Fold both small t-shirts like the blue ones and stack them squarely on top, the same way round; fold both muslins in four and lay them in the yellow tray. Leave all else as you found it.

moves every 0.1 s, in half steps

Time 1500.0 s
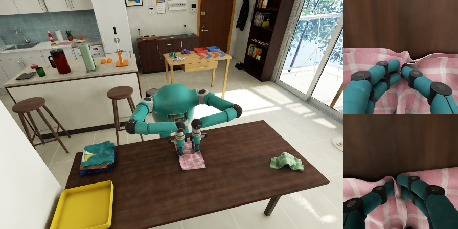C536 R505732466500600502484498599004t500482645i512501647m488506647e431669462 L532732471499600501516501401001t500511647i512491648m488494648e602671498

Rm500495500 Li500508498
Rm500494500 Li500507499
Rt500504498i500496498m500496498 Lt500495498i500503498m500505498
Rt500509497i500493497m500494497 Lt500490496i500506497m500508497
Rt500512495i500491495m500492495 Lt500486494i500509495m500511495
Rm500492496 Lt500486494
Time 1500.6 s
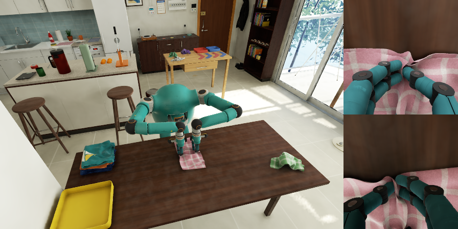C536 R505732466500600501484499599001t500484645i512500646m488504646e431669462 L532732471500600501516501401000t500510646i512494647m488496647e602671498

Rt500511496
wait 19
R497496496 L501492498
R497484496e499486502 L501480498
R499474497e501478503 L501474498
R498470499 L500472500
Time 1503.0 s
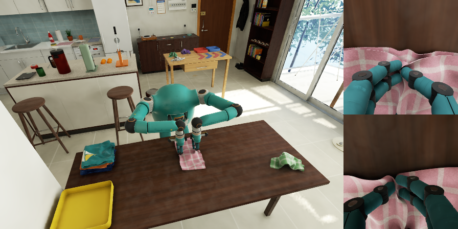C536 R505728466500600502484498599000t500484645i512500646m488503646e430666463 L532728470500600501516501401000t500509645i512494647m488496647e602669498

R498472499 L499472502
R499468497 L500468500
R500460496498498499500e499494502 L501460498498500499500e498472504
R500450496496496500500e497474505 L501450498496498498500
R500448496496496500500e501464507 L501448498496496498500
